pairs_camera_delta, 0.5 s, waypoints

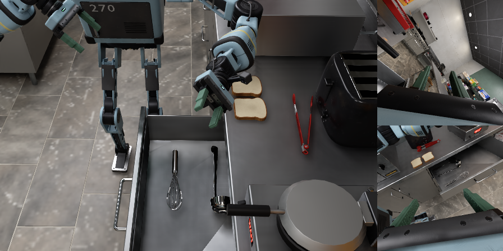R -319 -281 1213, 72 60 36, -29 72 -63, 110. L 43 -26 922, -24 60 -76, -62 -70 -36, 48. Camera 1824, 1 -69 -72

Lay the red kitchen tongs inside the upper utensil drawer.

R: position x=+0 y=+0 z=+0 | L: position x=+81 y=+9 z=+54 rotation rx=+8.5 ry=+19.3 rz=-15.3 grip=+3
